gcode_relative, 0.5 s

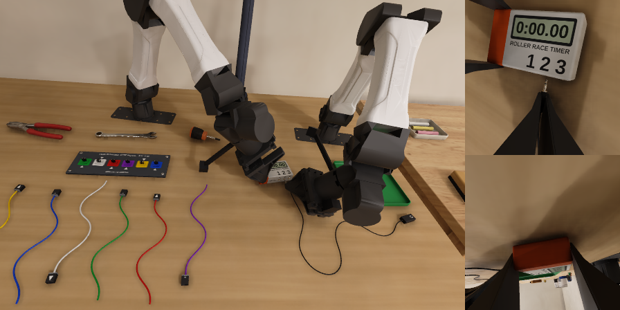R 276 80 799, -21 65 -73, -95 -32 0, 54. L 308 159 798, -18 -50 -84, -28 85 -45, 5. Camera 728 16 1253, -74 -1 -67, -9 99 8

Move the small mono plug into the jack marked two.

T1 G91 G1 X0.0 Y0.0 Z0.0 A0.0 B0.0 C0.0 S44.4
T2 G91 G1 X-3.5 Y0.3 Z-1.0 A0.3 B1.5 C0.3 S0.0
